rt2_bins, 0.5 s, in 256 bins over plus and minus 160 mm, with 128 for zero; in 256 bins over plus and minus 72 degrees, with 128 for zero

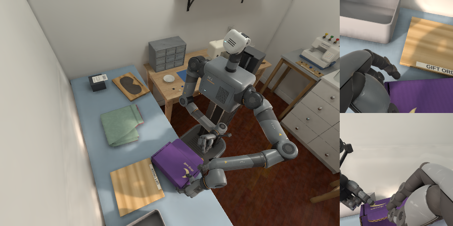R 395 183 92, 83 43 -36, 56 -60 57, 0, tips 16 39 123, 24 50 125, 6 44 69, -13 41 61. L 615 230 73, -9 -64 -77, -94 -19 27, 48, tips 18 -2 123, 27 -89 125, 6 -44 75, -13 -40 67. Base. Camera 905 352 1046, -45 -43 -78, -74 67 6

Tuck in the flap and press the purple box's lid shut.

0 144 142 118 128 128 128 255 128 128 128 128 128 128 128 128 128 128 128 128 128 128 128 128 128 128 167 127 127 129 128 128 128 128 128 128 128 128 128 128 128 128
